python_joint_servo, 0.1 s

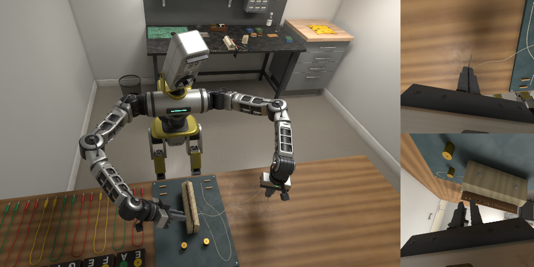R joints 97 30 -106 65 -27 59 75, 568 -53 983, 1 80 -60, -87 -29 -40, 14. L joints 112 46 -117 74 -73 84 1, 527 333 963, 0 0 -100, -37 -93 0, 1. Torso joints 365. Base. Camera 915 -106 1808, -67 19 -72, 20 98 7
right.servo_j([1.696, 0.532, -1.848, 1.129, -0.479, 1.022, 1.301])
right.gripper.move(0.014)
left.servo_j([1.963, 0.810, -2.049, 1.289, -1.266, 1.473, 0.024])
left.gripper.move(0.001)
torso.move(0.365)
base.move(0.000, 0.000, 0.000)

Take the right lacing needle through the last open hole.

right.servo_j([1.694, 0.526, -1.884, 1.127, -0.426, 0.998, 1.489])
left.servo_j([1.928, 0.683, -2.003, 1.272, -1.246, 1.471, -0.169])
left.gripper.move(0.000)
